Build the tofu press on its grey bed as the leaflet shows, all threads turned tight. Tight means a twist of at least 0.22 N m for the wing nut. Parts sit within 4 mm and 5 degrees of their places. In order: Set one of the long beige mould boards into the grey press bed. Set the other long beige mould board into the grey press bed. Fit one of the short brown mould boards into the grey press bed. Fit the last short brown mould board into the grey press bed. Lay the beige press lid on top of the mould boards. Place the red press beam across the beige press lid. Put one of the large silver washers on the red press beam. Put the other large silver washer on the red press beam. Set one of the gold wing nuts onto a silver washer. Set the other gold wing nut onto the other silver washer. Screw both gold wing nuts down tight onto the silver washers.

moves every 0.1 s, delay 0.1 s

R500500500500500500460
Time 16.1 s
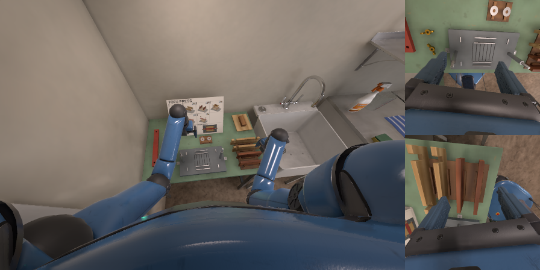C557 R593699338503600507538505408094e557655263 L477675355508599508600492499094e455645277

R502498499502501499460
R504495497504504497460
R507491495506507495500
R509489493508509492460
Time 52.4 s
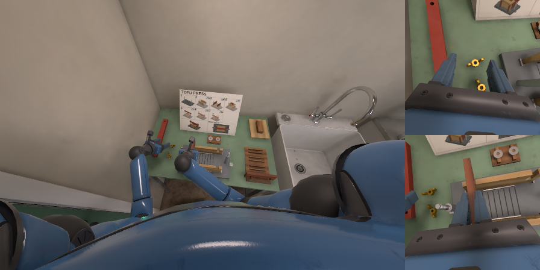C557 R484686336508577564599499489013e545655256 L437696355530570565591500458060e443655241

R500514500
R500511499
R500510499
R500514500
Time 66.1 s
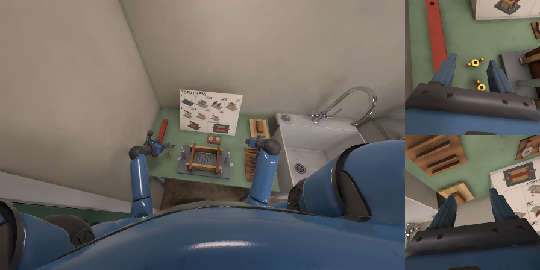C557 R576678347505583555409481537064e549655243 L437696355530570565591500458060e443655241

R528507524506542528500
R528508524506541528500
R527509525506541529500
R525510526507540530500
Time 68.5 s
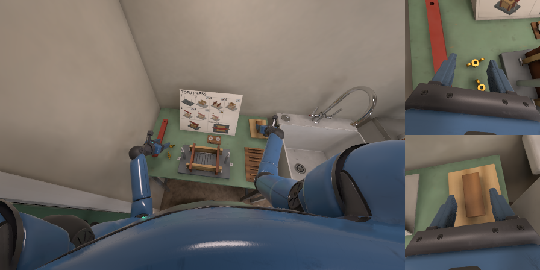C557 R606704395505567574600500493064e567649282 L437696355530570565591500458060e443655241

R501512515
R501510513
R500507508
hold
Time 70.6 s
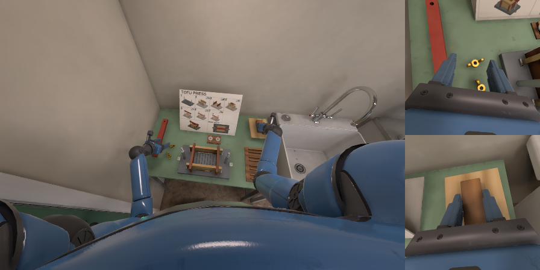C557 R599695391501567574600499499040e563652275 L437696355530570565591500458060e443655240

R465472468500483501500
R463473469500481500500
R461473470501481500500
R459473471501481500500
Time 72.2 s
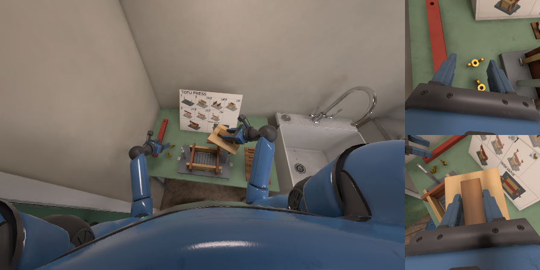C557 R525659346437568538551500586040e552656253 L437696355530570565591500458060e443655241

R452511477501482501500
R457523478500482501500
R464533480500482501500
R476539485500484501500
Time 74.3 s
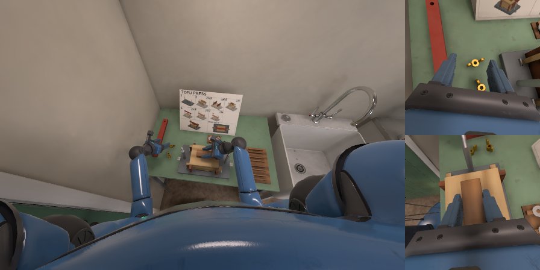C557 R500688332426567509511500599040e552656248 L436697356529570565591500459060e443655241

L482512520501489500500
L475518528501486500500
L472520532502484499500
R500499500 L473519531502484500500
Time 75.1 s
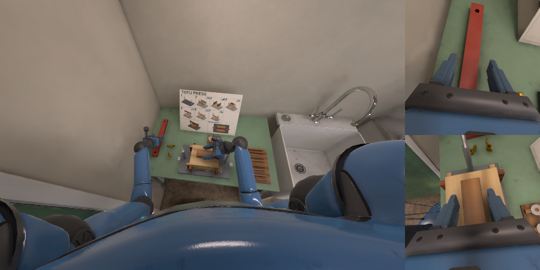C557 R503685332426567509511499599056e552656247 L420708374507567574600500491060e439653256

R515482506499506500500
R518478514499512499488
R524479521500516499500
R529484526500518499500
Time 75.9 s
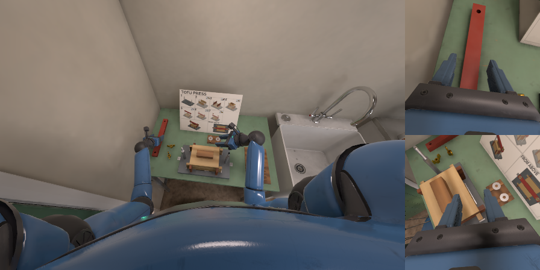C557 R526676349438569538552501585044e551656250 L420708374507567574600500491060e439653256

R536514524500519498500
R535515524499519499500
R535517524499519499500
R535518523500519499500
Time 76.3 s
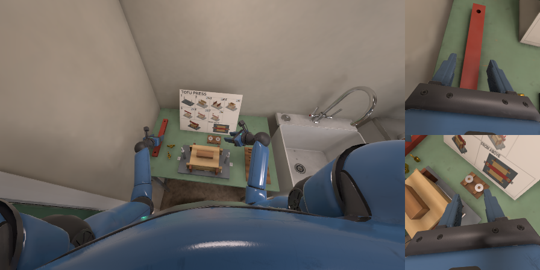C557 R542683360452570553574501567044e552656253 L420708374507567574600500491060e439653256

R534519523500518499500 L500500500
R533519524500518499500
R531518526500519499500
R529517525500518499500
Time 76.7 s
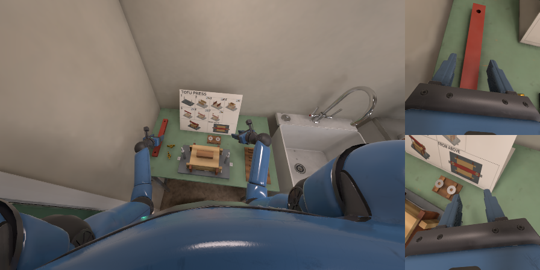C557 R557691371469570564590500544044e553655257 L420708374507567574600500491060e439653256

R521513520500513500500
R513509513500508500500
R506504506500504499500
hold
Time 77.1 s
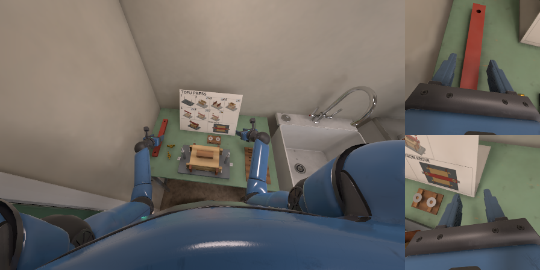C557 R563695377478571567595500531044e554655261 L420708374507567574600500491060e439653256

hold
hold
hold
L501504504
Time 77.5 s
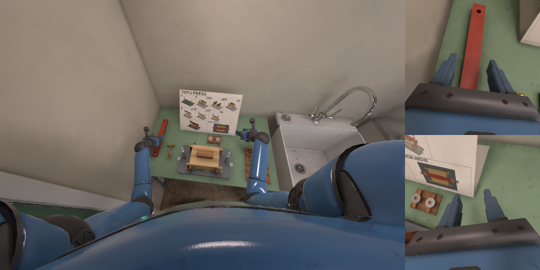C557 R563695377478571567595500531044e554655261 L420709375507567574600500491060e439653256

L502508508
L502511511
L501513513
L501511512
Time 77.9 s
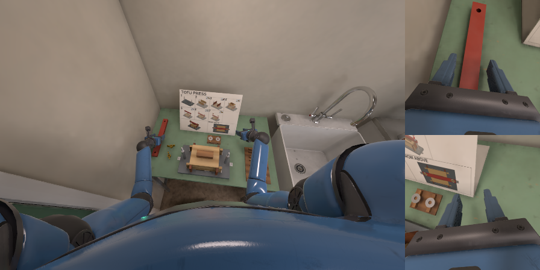C557 R563695377478571567595500531044e554655261 L421713379507567574600500491060e438652262

L501508509
L501504505
hold
hold
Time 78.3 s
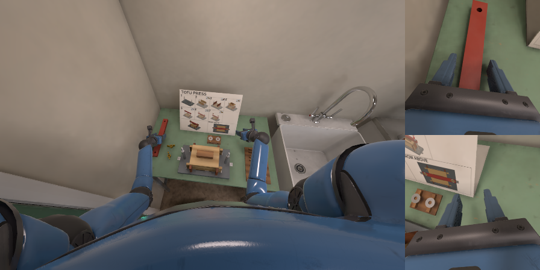C557 R563695377478571567595500531044e554655260 L421715382507567574600500491060e437650265

L499499500500500500460
L499500500500500500460
L500500500500500500460
hold
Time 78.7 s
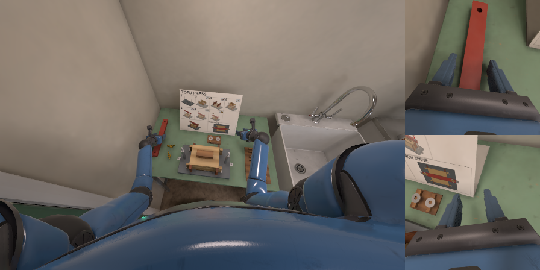C557 R563695377478571567595500531044e554655261 L421715382507567574600500491051e437650265

L500499500500500500460
L500499499500500500464
hold
L500494500
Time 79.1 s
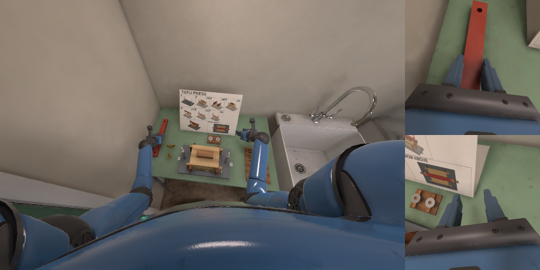C557 R563695377478571567595500531044e554655260 L421715381507567574600500491035e437650265

L500487500500501500500
L503476499500506500500
L508466496500512500500
L514460493501516499500
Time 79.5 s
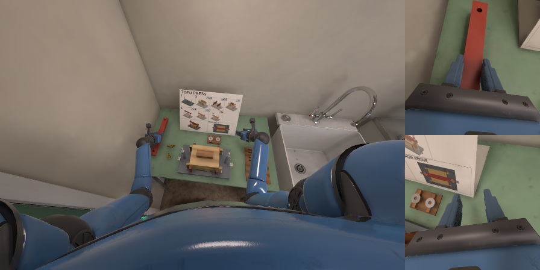C557 R563695377478571567595500531044e554655260 L423706381514568572598500482035e437651263

L521458489501518499500
L526459486501519500500
L530463484500519500500
L534467482500520500500
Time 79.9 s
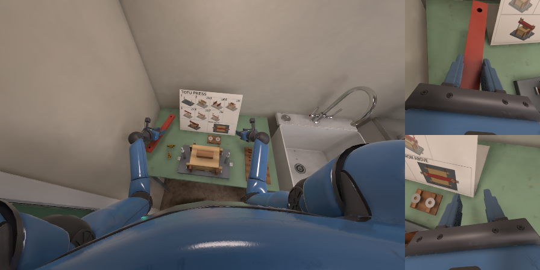C557 R563695377478571567595500531044e554655261 L434689375533567566590500455035e437652260

L537469481501520500500
L539473479501519499500
L540476478500519499500
L541479477500520499500
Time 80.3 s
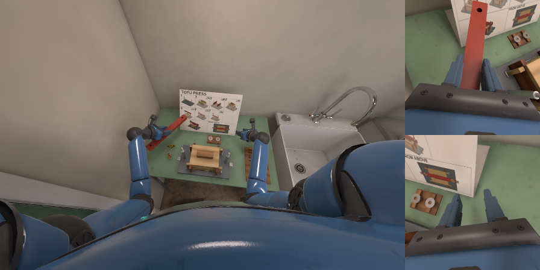C557 R563695377478571567595500531044e554655260 L450678366551567554573500432035e439653258

L542481477500520499500
L542483476500520500500
L542485475500520500500
L542488474500519499500
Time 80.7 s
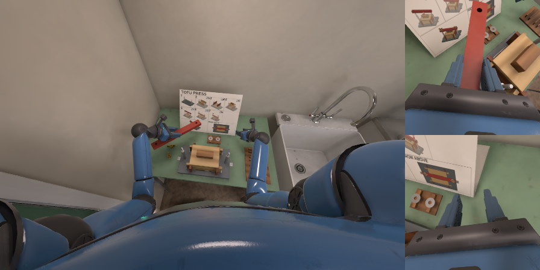C557 R563695377478571567595500531044e554655260 L468671356564567537550500413035e441653258

L543489474500519499500
L542492474500520499500
L542493474500520499500
L541495473500519500500
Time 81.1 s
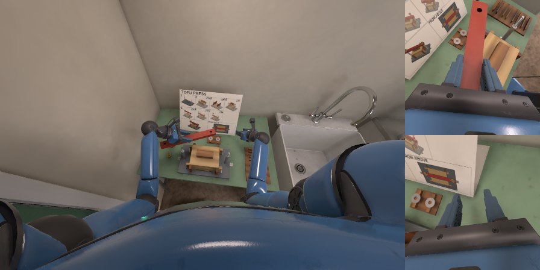C557 R563695377478571567595500531044e554655261 L486667345572567516522499403035e445652259

L540497472500519500500
L538500473500519499500
L534504475500517499500
L523506482500512499500
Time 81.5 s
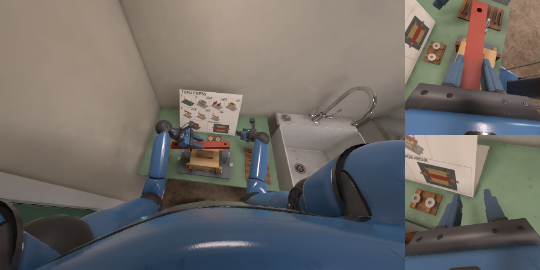C557 R563695377478571567595500531044e554655261 L503668334574567496495500400035e448652260

L512507490500506499500
L504504497500502500500
L500501499500501500500
hold
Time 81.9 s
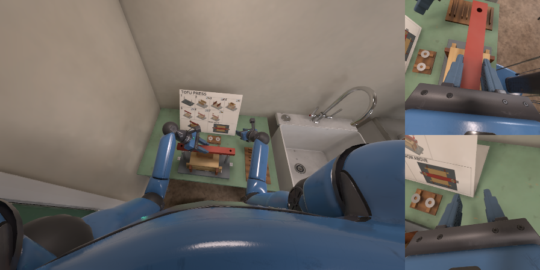C557 R563695377478571567595500531044e554655260 L506670331574567491489500401035e449652260

hold
L499503501
L498507501501499501500
L499510500
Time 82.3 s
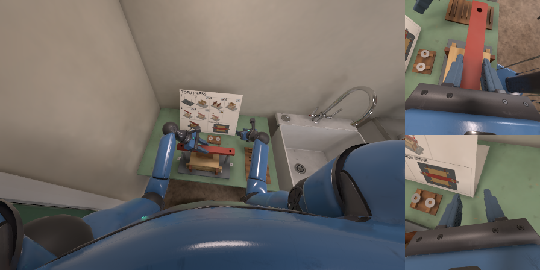C557 R563695377478571567595500531044e554655260 L506672331574567492489500401035e449652260

L500511499
L500516500
L499520500
L499517500
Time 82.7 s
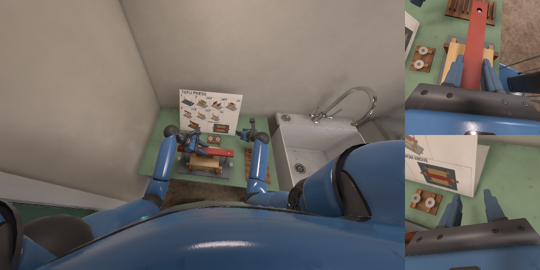C557 R563695377478571567595500531044e554655261 L506679331574567492489500401035e449653258

L499511499
L500505499
L500501500
hold
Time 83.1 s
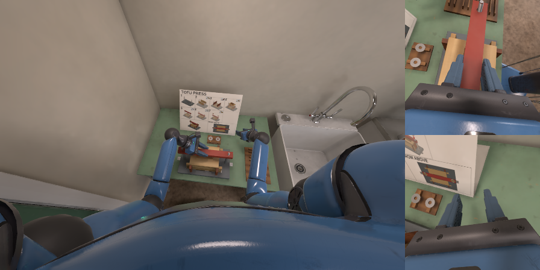C557 R563695377478571567595500531044e554655261 L506682331574567492489500401035e449653258

hold
L500500500500500500518
hold
hold
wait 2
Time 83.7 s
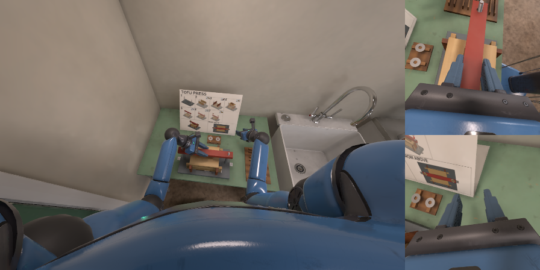C557 R563695377478571567595500531044e554655261 L506682331574567492489500401043e449653258

hold
hold
L497498500
L494495500
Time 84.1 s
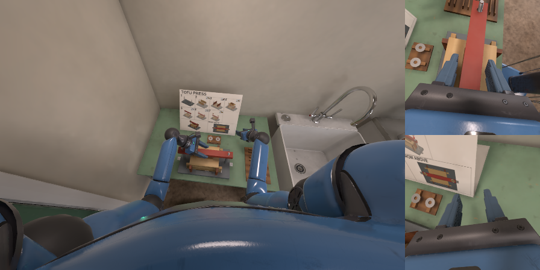C557 R563695377478571567595500531044e554655261 L505682331574567492489500401053e449653258

L491491501
L489487502
L491484507500499500500
L495483514500496500490
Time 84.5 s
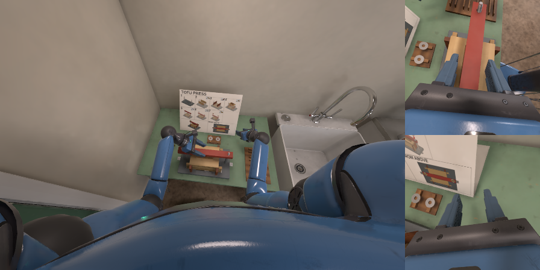C557 R563695377478571567595500531044e554655261 L501677333574567493490500400053e448652259

L502488527500488501500
L508497540500480504500
L511513548499472506500
L512527553499466508500
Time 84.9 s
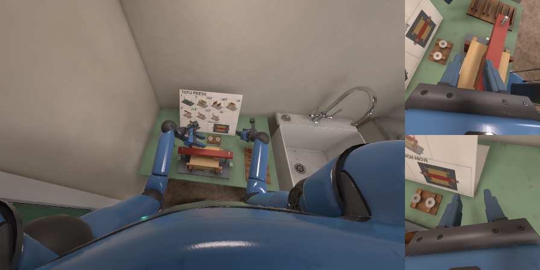C557 R563695377478571567595500531044e554655261 L503676349569571513518500402043e450651264

L512540549497465509500
L512547542496465509500
L512549531495467509500
L512544522495472508500
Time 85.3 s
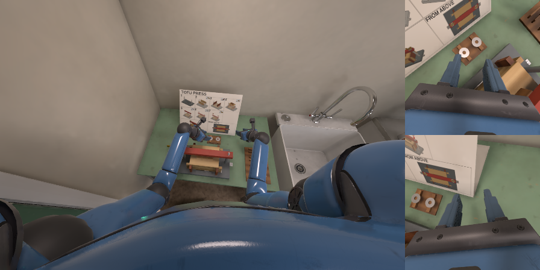C557 R563695377478571567595500531044e554655261 L509698369543582538568499426043e456648270

L510532514496480506500
L506520508498488504500
L502510503499495502500
L500503500
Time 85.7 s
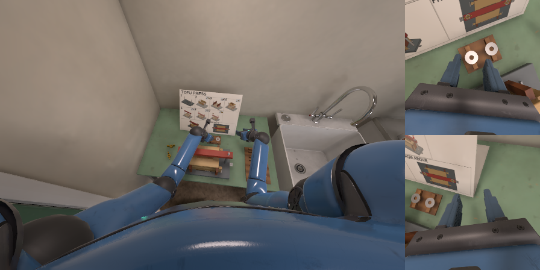C557 R563695377478571567595500531044e554655260 L511705372533585542578500438043e461645274

hold
hold
L502505502500499500500
L505510504
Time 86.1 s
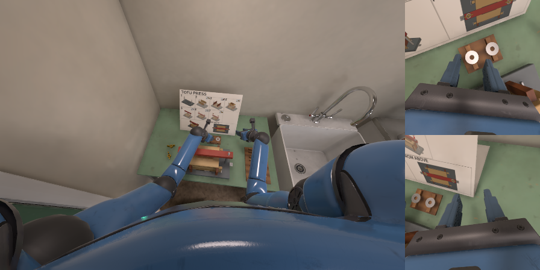C557 R563695377478571567595500531044e554655261 L512707372533585542579500438043e462645275

L507514507
L507517509
L506516508
L504511506
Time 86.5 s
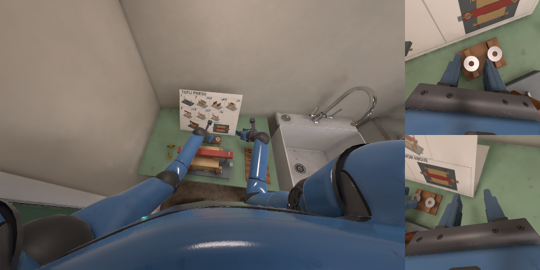C557 R563695377478571567595500531044e554655261 L515713376532585542579500438043e465641281

L502505503
hold
hold
L500500499500500500460
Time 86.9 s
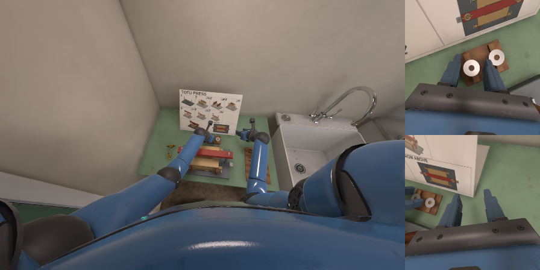C557 R563695377478571567595500531044e554655261 L515715376533585542579500438043e465640282

L500500499500500500460
L500500500500500500460
L500500500500500500463
hold
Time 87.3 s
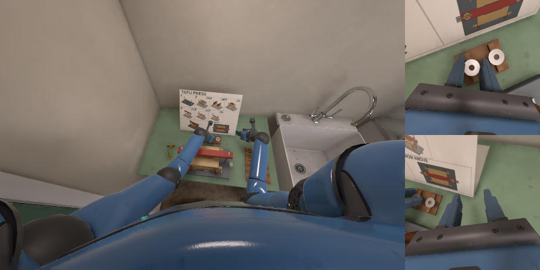C557 R563695377478571567595500531044e554655261 L515715376533585542579500438030e465640282

hold
L500499500
L500494500
L499488499
L494481495
L488475489500501500500
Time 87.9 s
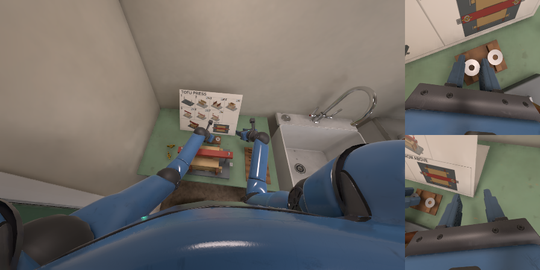C557 R563695377478571567595500531044e554655260 L515711376532585542579500438030e464642279

L481469482
L475465478500501500500
L472464476
L471464475
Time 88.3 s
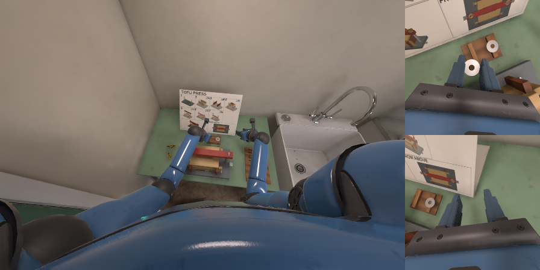C557 R563695377478571567595500531044e554655261 L506697368533585542578500437030e457649267

L470465474
L470467473
L468469473
L467472472499499500500
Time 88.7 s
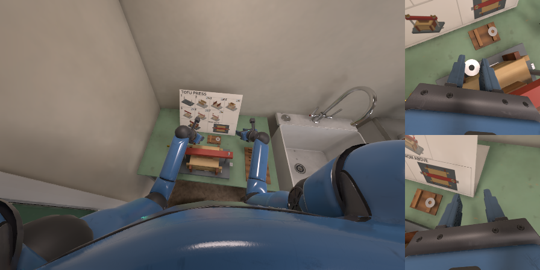C557 R563695377478571567595500531044e554655261 L493682356533585542578500437030e450653256

L466475470500498500500
L466479469500498500500
L468487471499498500500
L473495476499498500500
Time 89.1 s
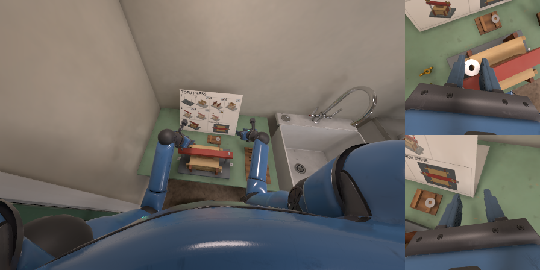C557 R563695377478571567595500531044e554655261 L478672343532585543580500439030e446655245

L483502485
L492506493
L497505498
hold
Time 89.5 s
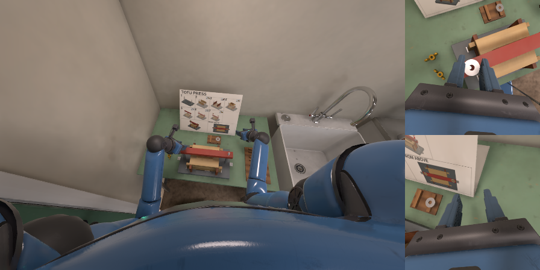C557 R563695377478571567595500531044e554655261 L471673337532585542580500440030e445656239

hold
hold
L500504500
L499508500
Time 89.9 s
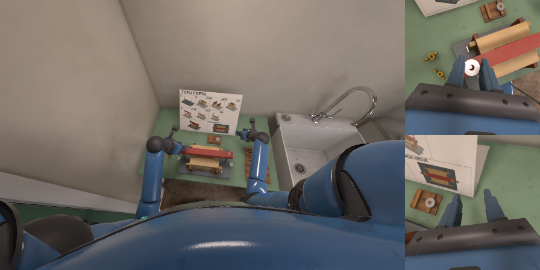C557 R563695377478571567595500531044e554655261 L471674337532585542580500441030e445656239

L499509500
L500508500
L500510500500500501500
L500510500
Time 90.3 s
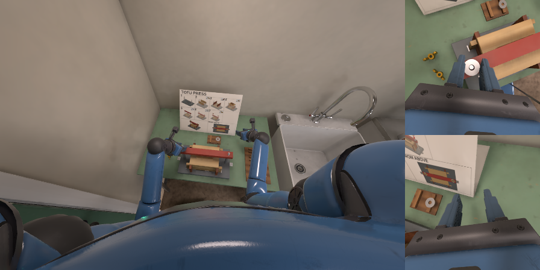C557 R563695377478571567595500531044e554655261 L471678337531585542580500441029e445656237

L500505500
hold
L500500499
hold
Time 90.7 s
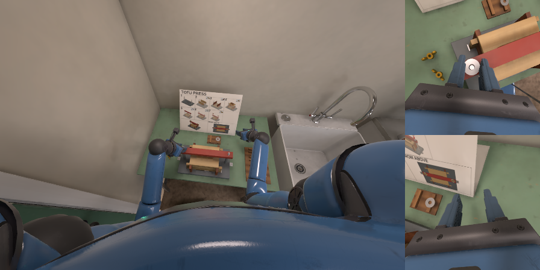C557 R563695377478571567595500531044e554655261 L471679337531585542580501441029e445656237

hold
hold
R494501499498500500500 L501500500500500500515
R486504498496499499500
R474508495494497498500
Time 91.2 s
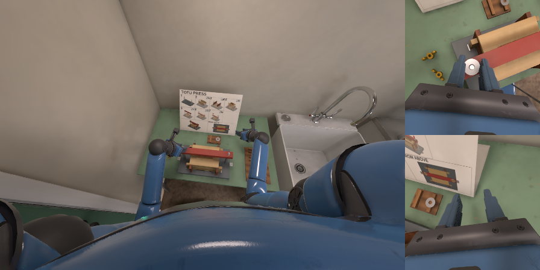C557 R561696377478572566595500531044e554655261 L471680337531585543580501441029e445656237

R464511493491496497500
R457513492489495496500
R453513491488494495500 L499499500
R455512491488494495500 L498497498
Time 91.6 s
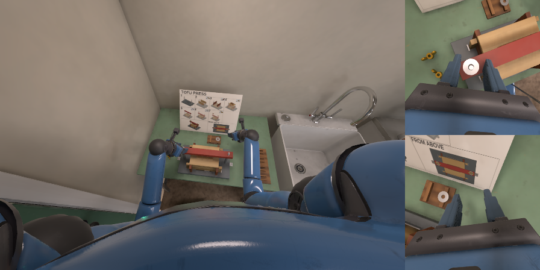C557 R545701374479582553593500537044e552655263 L471680337531585542580501441044e445656237

R460511492490495496500 L497493497
R471509494493497497500 L496489495
R482505496495498498500 L495487491
R492502498 L491495483502499498500
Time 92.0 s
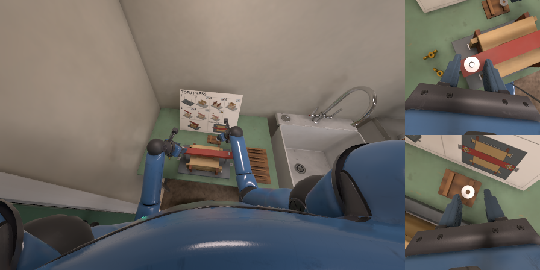C557 R530705370481589541590499543044e550654267 L470676335531585542580500441044e445656236

L486506476505498496500
L484515470506498496500
L484520466507497496500
L485524466507497495500
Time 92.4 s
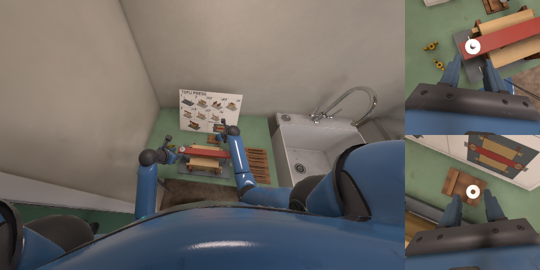C557 R528706370481590539590500543044e549654268 L464680324534580549582500443044e445653215

L486527469507497495500
L488527473506497496500
L491525477505498497500
L494519484503498498500
